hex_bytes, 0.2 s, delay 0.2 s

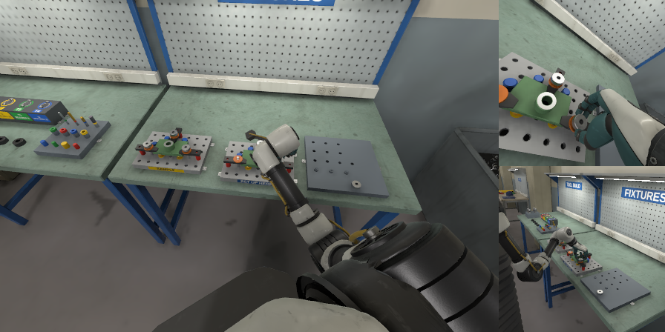R 112 587 521, 0 100 0, 33 0 94, 22, tips 10 28 123, 25 65 125, 6 67 125, -10 40 61, -21 40 55. Base. Head -30 50. Camera 1535, 0 77 64, 100 0 0

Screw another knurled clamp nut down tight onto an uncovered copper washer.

8027FE8007FE7FF80FED281A8067FA80080080080080080080180B7EB7FD80A7F1800800800800800
